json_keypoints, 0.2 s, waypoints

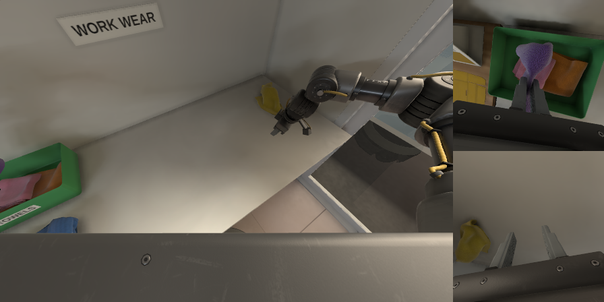R 596 -232 146, 32 12 -94, -79 59 -20, 46. L 346 867 271, 7 32 -95, 49 -84 -24, 8. Base. Head 0 56. Camera 121 0 667, 56 0 -83, 0 -100 0
{"right": {"points": [557.6, -245.8, 258.5, 622.2, -251.1, 152.3, 570.5, -212.5, 139.3]}, "left": {"points": [338.0, 829.6, 384.8, 353.3, 855.5, 267.8, 339.5, 879.3, 274.7]}, "base": [0.0, 0.0, 0.000], "head": [-0.001, 0.977]}

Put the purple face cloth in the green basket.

{"right": {"points": [557.7, -246.2, 258.4, 622.3, -251.4, 152.1, 570.6, -212.8, 139.2]}, "left": {"points": [338.3, 829.2, 384.8, 352.5, 857.2, 268.4, 340.4, 878.0, 274.5]}}
